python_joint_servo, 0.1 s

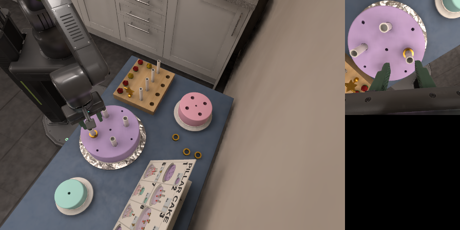R joints 58 35 93 0 51 3, 251 -422 203, 0 0 -100, -87 -49 0, 45. Torso joints 472. Base. Camera 427 -753 869, 14 46 -88, 99 -9 11
arm.servo_j([1.005, 0.616, 1.631, 0.003, 0.892, 0.051])
arm.gripper.move(0.045)
torso.move(0.472)
base.move(0.000, 0.000, 0.000)

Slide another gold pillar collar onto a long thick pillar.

arm.servo_j([0.920, 0.660, 1.567, 0.003, 0.913, 0.169])
